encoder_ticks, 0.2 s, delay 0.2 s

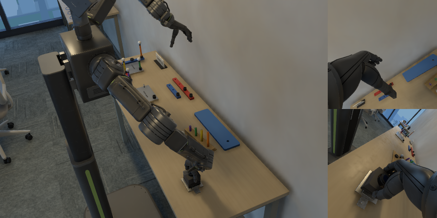R joints 47 79 -102 86 141 -42 -122, 293 -406 55, -1 -1 -100, 6 100 -1, 53, tips 12 8 105, 17 74 105, 3 74 106, -10 74 102, -23 70 91. L joints 135 16 -114 110 90 -67 93, 474 -16 482, 0 0 -100, -100 0 0, 81, tips 13 10 103, 18 -89 104, 3 -90 105, -11 -90 102, -24 -88 86. Torso joints 877. Base. Camera -116 -1227 1079, 29 76 -58, 90 -42 -9
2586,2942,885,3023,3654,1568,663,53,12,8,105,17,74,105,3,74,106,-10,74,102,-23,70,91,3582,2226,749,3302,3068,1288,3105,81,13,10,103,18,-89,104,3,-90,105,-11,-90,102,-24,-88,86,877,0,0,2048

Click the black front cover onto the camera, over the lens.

2579,2933,886,3012,3661,1571,654,37,18,62,80,17,41,98,4,57,103,-9,66,102,-23,70,92,3582,2226,749,3301,3068,1288,3105,81,13,10,103,18,-89,104,3,-90,105,-11,-90,102,-24,-88,86,877,0,0,2048
